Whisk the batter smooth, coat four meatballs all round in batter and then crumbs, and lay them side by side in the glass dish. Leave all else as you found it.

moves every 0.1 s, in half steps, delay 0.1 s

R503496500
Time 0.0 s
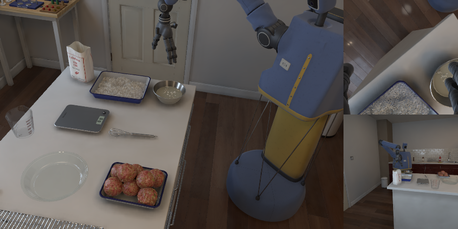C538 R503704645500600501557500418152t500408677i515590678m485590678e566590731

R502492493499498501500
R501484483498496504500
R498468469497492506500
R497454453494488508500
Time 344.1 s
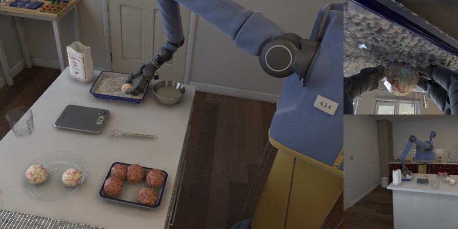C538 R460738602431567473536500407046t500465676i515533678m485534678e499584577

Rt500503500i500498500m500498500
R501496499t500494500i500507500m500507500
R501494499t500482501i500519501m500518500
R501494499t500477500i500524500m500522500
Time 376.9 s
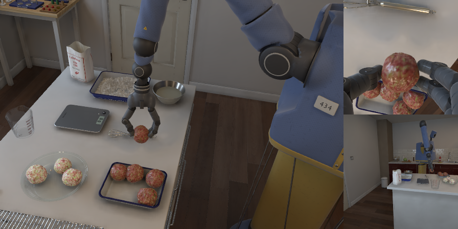C538 R485717502501598481600501510051t500463677i515536678m485536678e509525533

R537496616530490502500e497484462
R537498616530490502500e493492466
R537498616530490502500e490500468
R537498616530490505500e487506474
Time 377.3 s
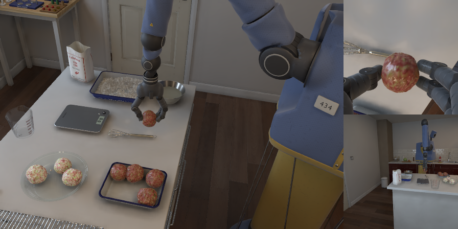C538 R492717527500600501599500517051t500463677i515536678m485536678e510521526

R537498616530490505500e481512479
R537498616530490505500e476518486
R538500617528490507500e473524492
R538500617528490507500
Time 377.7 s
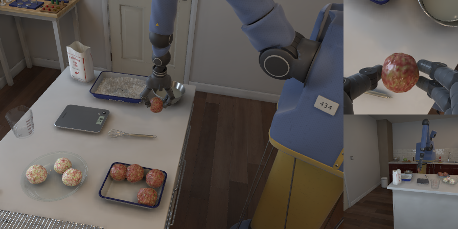C538 R499717553495598520597500524051t500463677i515536678m485536678e507523523

R540498616529490508500
R540498616529490508500
R540500616529492508500
R537502610527492508500e465554527
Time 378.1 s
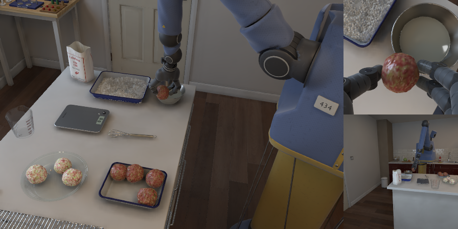C538 R507717578487591538595500531051t500463677i515536678m485536678e502529527

R533500597524492508500
R527498576520494506500
R521498552514496503500
R513498529508498503500
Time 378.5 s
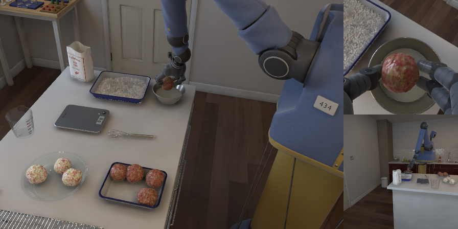C538 R511717595482585549593500536051t500463677i515536678m485536678e498537532

R508498512
hold
hold
hold
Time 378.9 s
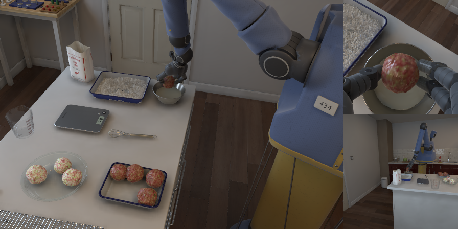C538 R512718596481584551593500536051t500463677i515536678m485536678e498538533

hold
hold
R501498501
hold
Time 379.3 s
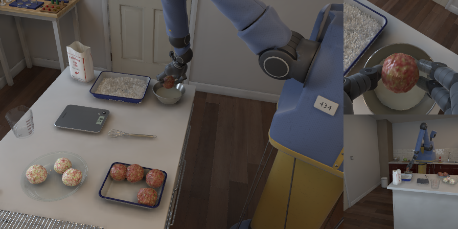C538 R512718596481584551593500536051t500463677i515536678m485536678e498538533

hold
hold
hold
hold
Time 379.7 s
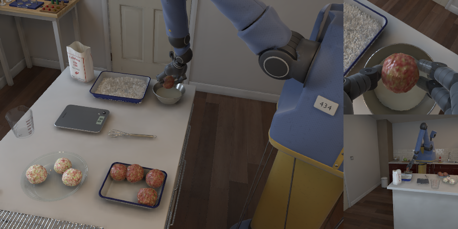C538 R512718596481584551593500536051t500463677i515536678m485536678e498538533

hold
hold
hold
hold
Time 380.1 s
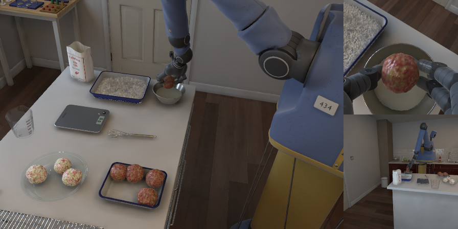C538 R512718596481584551593500536051t500463677i515536678m485536678e497538533

hold
hold
hold
hold
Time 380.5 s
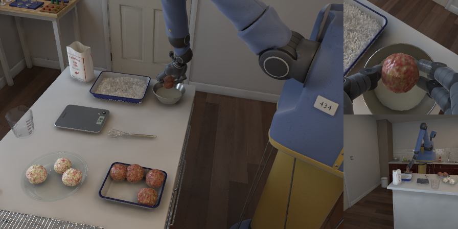C538 R512718596481584551593500536051t500463677i515536678m485536678e497538533

hold
hold
hold
hold
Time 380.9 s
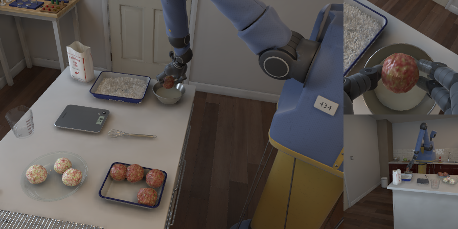C538 R512718596481584551593500536051t500463677i515536678m485536678e497538533

hold
hold
hold
hold
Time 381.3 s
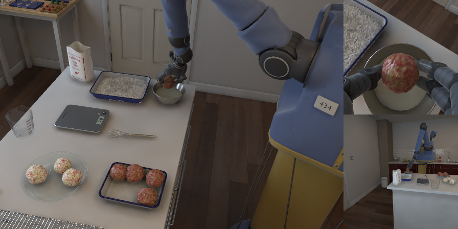C538 R512718596481584551593500536051t500463677i515536678m485536678e497538533

hold
hold
hold
hold
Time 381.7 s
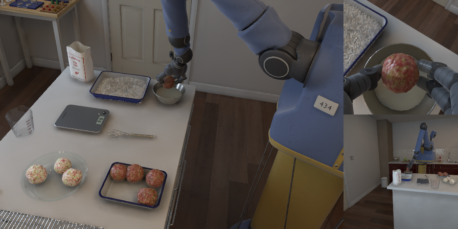C538 R512718596481584551593500536051t500463677i515536678m485536678e497538533

hold
hold
hold
hold
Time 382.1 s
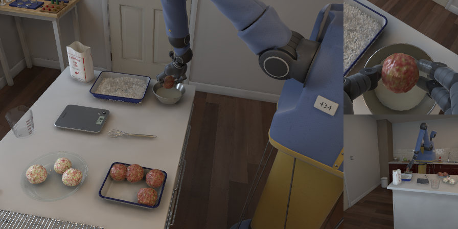C538 R512718596481584551593500536051t500463677i515536678m485536678e497538533

hold
hold
hold
hold
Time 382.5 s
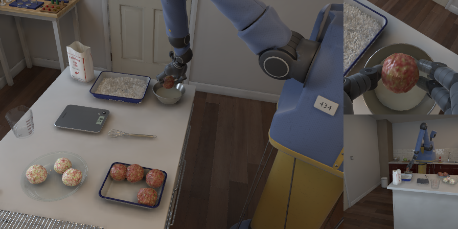C538 R512718596481584551593500536051t500463677i515536678m485536678e497538533

hold
hold
hold
hold
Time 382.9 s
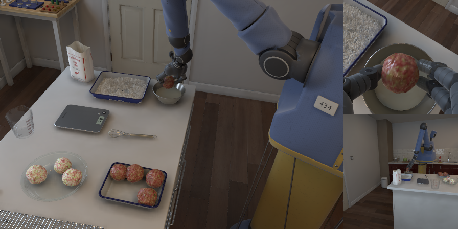C538 R512718596481584551593500536051t500463677i515536678m485536678e497538533

hold
hold
hold
hold
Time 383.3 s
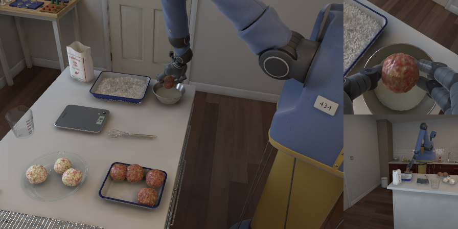C538 R512718596481584551593500536051t500463677i515536678m485536678e497538533

hold
hold
hold
R501508504508500503500
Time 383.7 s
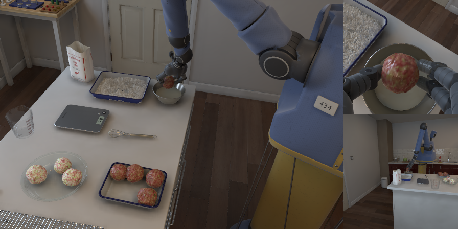C538 R512718596481584551593500536051t500463677i515536678m485536678e497538533

R498520507515500505500
R495534510522500509500
R494542511526500511500
R494548511526500511500
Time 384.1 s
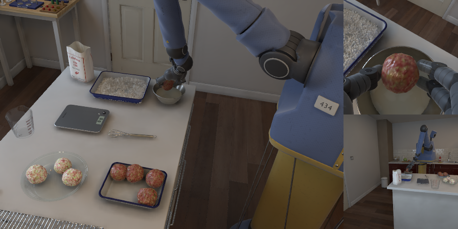C538 R511724599476575562593500536051t500463677i515536678m485536678e487554534

R494552508522500509500
R498550504517500506500
R503538503
R506522500497500500500
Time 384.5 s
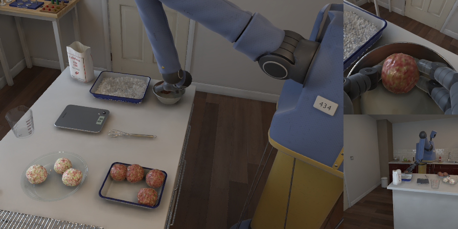C538 R509735600474566570593500536051t500463677i515536678m485536678e479576539

R506502500487500495500e515460505
R504490502478500491500
R501488501471500489500
R499486501468498489500
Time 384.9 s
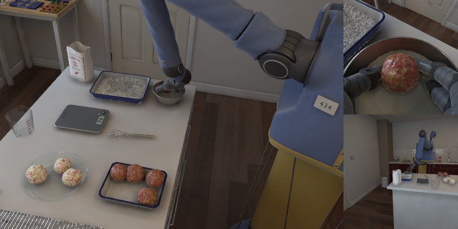C538 R510735600478576561594499535050t500463677i515536678m485536678e484564538

R497484500465498489500
R500486500459500486500
R500488500450500481500
R499488501440498479500
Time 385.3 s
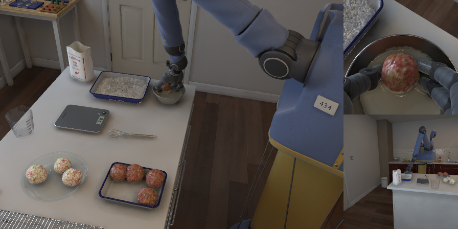C538 R510734600487592537594499535050t500463677i515536678m485536678e491551539

R500490500436498478500
R500492503436498478500
R500494503439498478500
R503498503443498480500
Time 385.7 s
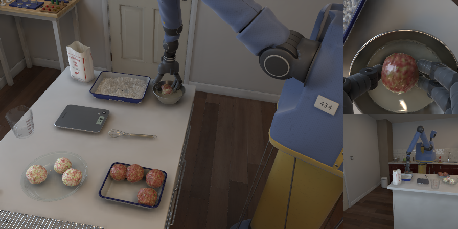C538 R510733599503600493593500536050t500463677i515536678m485536678e496551550

R503498500455498484500
R504498499472500490500
R503496497487500495500
hold
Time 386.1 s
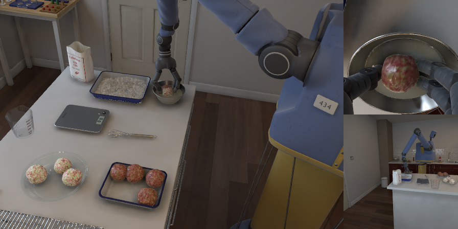C538 R510734599511595472593500536050t500463677i515536678m485536678e497558558

hold
hold
hold
hold
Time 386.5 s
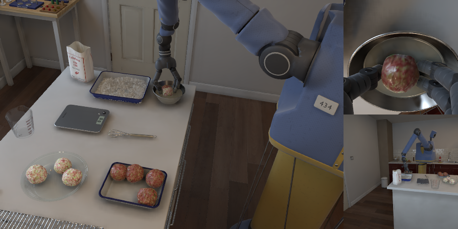C538 R510733598511595471593500536050t500463677i515536678m485536678e497558558

R501498499
R500498497
hold
hold
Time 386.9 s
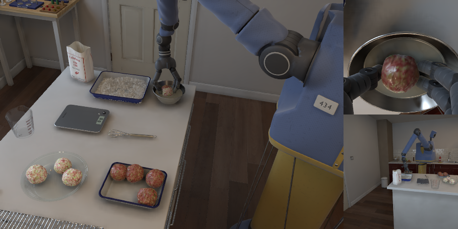C538 R510734598511595471593500536050t500463677i515536678m485536678e497558558

hold
hold
hold
Rt500503500i500498500m500498500
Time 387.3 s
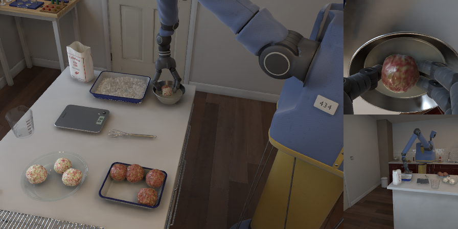C538 R510734598511595471593500536050t500463677i515536678m485536678e497558558

R503496497t500497500i500503500m500503500
Rt500492500i500508500m500508500
Rt500490500i500510500m500509500
R501496499t500491500i500508500m500508500
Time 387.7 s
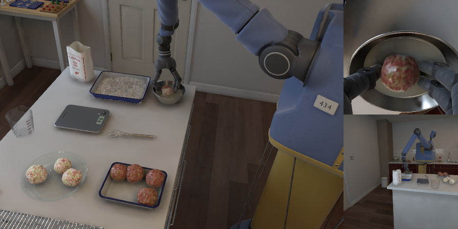C538 R510733598511595471593500536063t500457677i515542678m485542678e497558558

R501496499t500495500m500504500
R501494499t500499500i500502500
hold
R501488499506500503500
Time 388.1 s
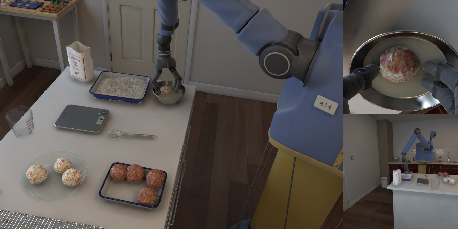C538 R510733598511595471593500536071t500452677i515546678m485546678e497558558

R503480497515500508500
R503478494535500514500
R505484490550500519500
R506488489557500520500
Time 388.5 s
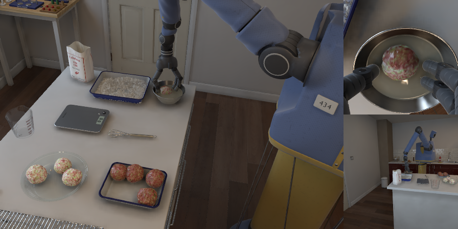C538 R510730598502600493593500536071t500452677i515546678m485546678e497548548

R505494490559500522500
R504502493559502522500
R504508493559502522500
R504516493546500517500
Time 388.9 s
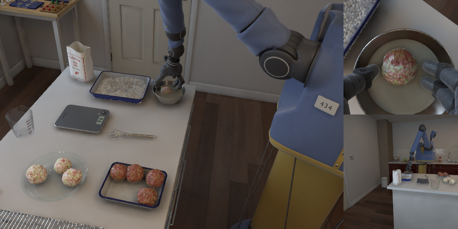C538 R510730597487593535594500535071t500452677i515546678m485546678e492547537

R503526494529498511500
R504528499518500508500
R504522499511500506500
R503512497506500503500
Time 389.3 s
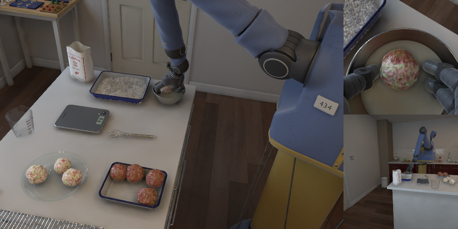C538 R510735597481585548593500536069t500455677i515546678m485546678e487557537

R501506499t500497500
Rt500496500
Rt500495500
hold
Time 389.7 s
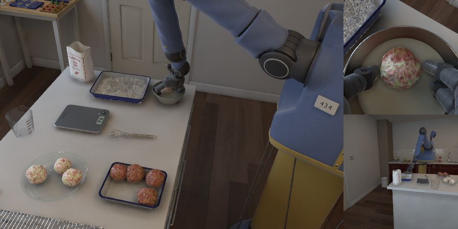C538 R510736597480585549593501536069t500455676i515546678m485546678e486558538

Rt500495500
Rt500495500
hold
R500500503t500507501i500491500m500492500
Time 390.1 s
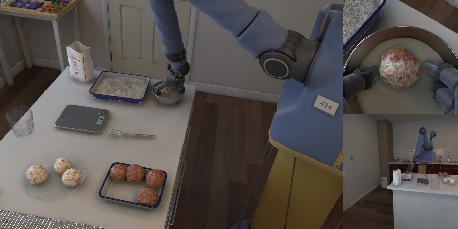C538 R510736597480585549593500536070t500453676i515546678m485545678e486558538

R498500507t500511501i500488500m500488500
R495500510t500512500i500488500m500488500
R497500511t500503500i500498500m500499500
Rt500505499i500496499m500497499
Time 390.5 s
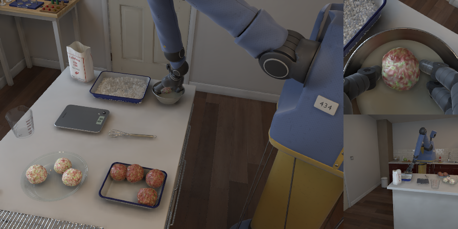C538 R509736598481585549593500536055t500461677i515538679m485537678e486558538

R500498506t500505499i500495499m500496499
R500496503499500499500
R501492501496500498500
R503488500487500495500
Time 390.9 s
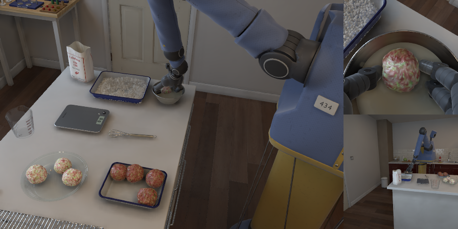C538 R509736599482586548593500536054t500462677i515538678m485537678e487557538

R504484499475500491500
R506482497461500484500
R506486495447500481500
R504490493439500478500
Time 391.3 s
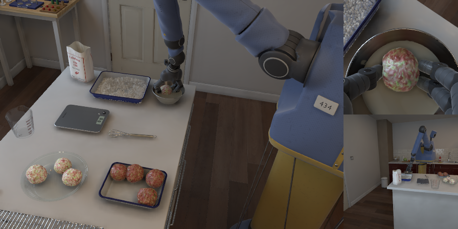C538 R510734597491597524594500535053t500461677i515537678m485536678e492549540

R503494494434498476500
R504496493434498476500
R507500493434500476500
R507500493437500476500
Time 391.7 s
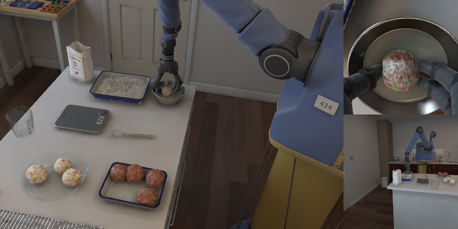C538 R510734595508597478594500535053t500462677i515537678m485536678e496555553

R507502493441498478500e493612580
R507502490446498480500e479636566
R507504490454500483500e482638560
R506504492462500486500e490628553
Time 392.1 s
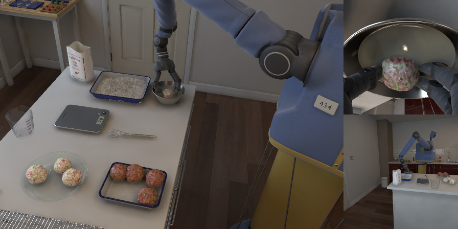C538 R511734593522580445593499536052t500462677i515537678m485536678e493577566

R509506492466500487500e497624549
R509506492472500490500e504610545
R506508492478500494500e511594544
R504502493e510560532
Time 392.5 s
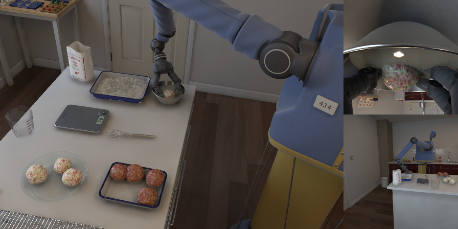C538 R512735592527567431593500536052t500462677i515537678m485536678e494595574

R504492493e509514516
R503476497508502503500e511456500
R501460499518502508500e516404485
R501448501526500511500e515382469
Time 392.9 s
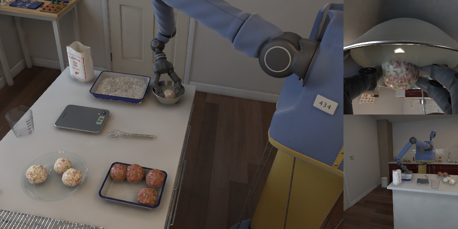C538 R512732592525570433593500536052t500462677i515537678m485536678e496584574

R500446503534500513500t500504499e516372452
R500446506539500513500e519370441
R501448504541498514500e524376437
R500456503535498511500t500504499e513410441
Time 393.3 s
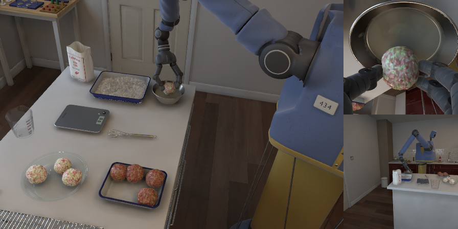C538 R512722594517587454593501535052t500462676i515537678m485536678e501555562

R501468501527498508500
R500482503
R501492501504500502500
hold
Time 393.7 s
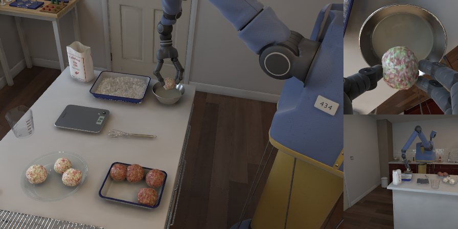C538 R512718594514592464593500536052t500462676i515537678m485536678e501547555

R503498500
hold
hold
R503494497
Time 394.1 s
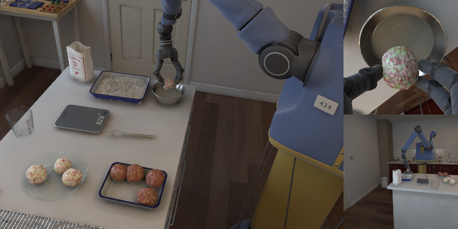C538 R512718594514592464593500536052t500462676i515537678m485536678e501547554

R503494497
hold
hold
hold
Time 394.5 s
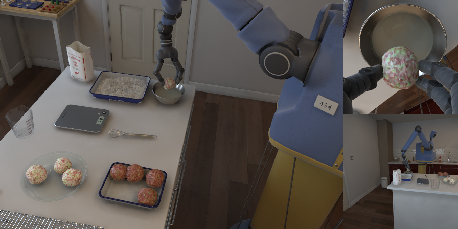C538 R512717594514592464593500536051t500463676i515537678m485536678e502547554

hold
hold
hold
hold
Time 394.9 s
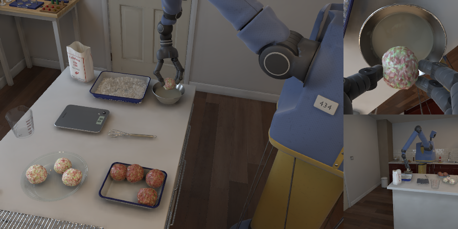C538 R512717594514592464593500536051t500463676i515537678m485536678e502547554

hold
hold
hold
hold
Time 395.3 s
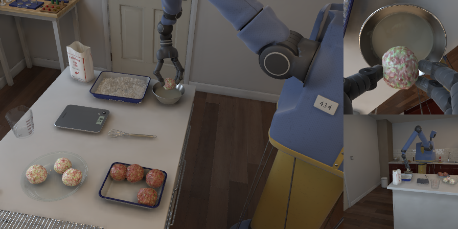C538 R512717594514592464593500536051t500463676i515537678m485536678e502547554

hold
hold
hold
hold
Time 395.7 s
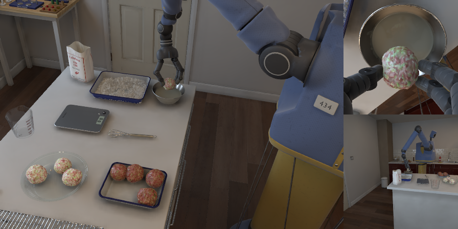C538 R512717594514592464593500536051t500463676i515537678m485536678e502547554

hold
hold
hold
hold
